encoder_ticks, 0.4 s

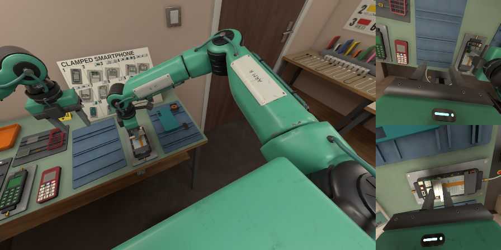R joints 100 13 -114 89 -79 69 -17, 588 5 44, 0 -1 -100, -100 0 0, 22. L joints 95 40 -84 103 -85 98 -116, 575 170 193, 0 0 -100, 0 -100 0, 58. Torso joints 583. Base. Camera 127 -32 551, 59 -29 -75, -44 -90 0
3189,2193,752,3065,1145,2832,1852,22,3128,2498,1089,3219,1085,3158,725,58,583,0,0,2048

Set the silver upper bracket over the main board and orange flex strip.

3185,2193,748,3065,1137,2825,1855,17,3128,2498,1089,3219,1085,3157,724,58,583,0,0,2048
